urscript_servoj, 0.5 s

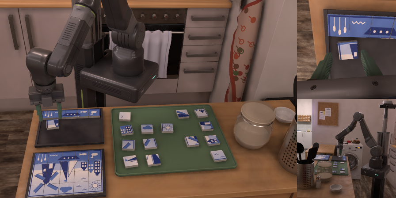R joints 88 40 87 0 53 -38, 10 -501 50, 0 0 -100, 77 64 0, 54. Torso joints 490. Base. Camera 659 -1194 825, -30 74 -60, 91 41 6
servoj([1.5398, 0.7019, 1.5149, -0.0012, 0.9233, -0.6593])
rq_move(130)
set_torso([0.490])
set_base([0.000, 0.000, 0.0000])

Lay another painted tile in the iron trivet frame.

servoj([1.5332, 0.7298, 1.5321, -0.0002, 0.8797, -0.6544])
set_base([0.000, 0.000, 0.0001])
